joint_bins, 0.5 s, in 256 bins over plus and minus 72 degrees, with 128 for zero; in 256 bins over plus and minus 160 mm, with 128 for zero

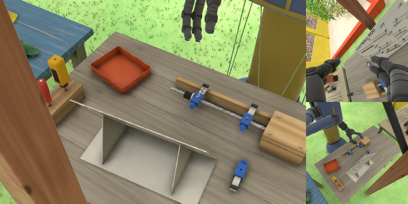R joints 110 33 -82 116 -67 -16 -62, 807 56 456, 63 43 -64, -29 -63 -72, 85, tips 0 -59 177, 15 48 178, -15 48 178. Torso joints 680. Camera 1431 461 1043, -47 -44 -76, -65 76 -4

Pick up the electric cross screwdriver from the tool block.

122 138 128 118 123 137 161 118 128 134 128 128 125 127 128 125 127 129
